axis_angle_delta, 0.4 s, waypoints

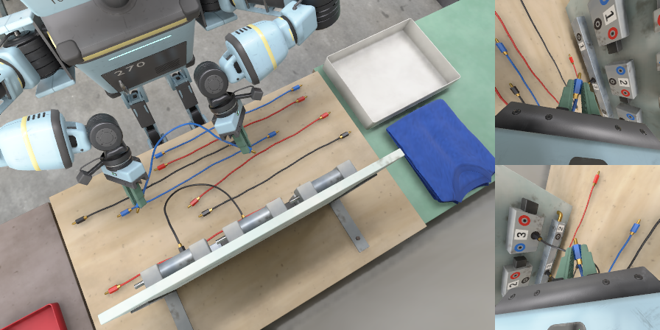R 485 -181 1057, 62 -12 -78, -68 -57 -46, 15. L 489 136 1089, 61 13 -78, 70 -55 45, 15. Base. Camera 744 -18 1853, -26 17 -95, 47 88 3

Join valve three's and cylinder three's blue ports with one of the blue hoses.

right position: 5.7 4.4 1.1; rotation: 0.44 -0.42 0.79 25.9; gripper: 0.0
left position: 5.5 -11.8 4.5; rotation: -0.42 -0.44 -0.79 25.8; gripper: 0.0
base: 0.0 0.0 0.0
